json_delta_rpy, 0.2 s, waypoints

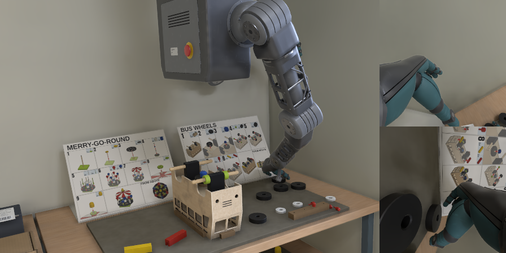R 438 199 37, 72 25 -64, -33 94 0, 50, tips 15 2 124, 15 91 126, 6 44 74, -10 40 67. L 495 190 552, 0 0 -100, -100 0 0, 96, tips 15 12 123, 21 -106 124, 4 -106 125, -13 -107 122. Base. Camera -603 -1075 589, 43 88 -19, 89 -45 -6

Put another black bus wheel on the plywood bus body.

{"right": {"position": {"x": -0.2, "y": -1.0, "z": -11.0}, "rotation": {"roll": -0.1, "pitch": 0.0, "yaw": -0.1}, "thumb": {"thumb_x": 0.0, "thumb_y": 0.1, "thumb_z": 0.0}, "index": {"index_x": 0.0, "index_y": 0.2, "index_z": 0.0}, "middle": {"middle_x": 0.0, "middle_y": 0.0, "middle_z": 0.1}, "ring": {"ring_x": 0.0, "ring_y": 0.1, "ring_z": -0.5}}, "left": {"position": {"x": 0.3, "y": -0.3, "z": 0.1}}, "base": {"forward": -0.2, "left": 0.0, "turn_left": 0.0}}
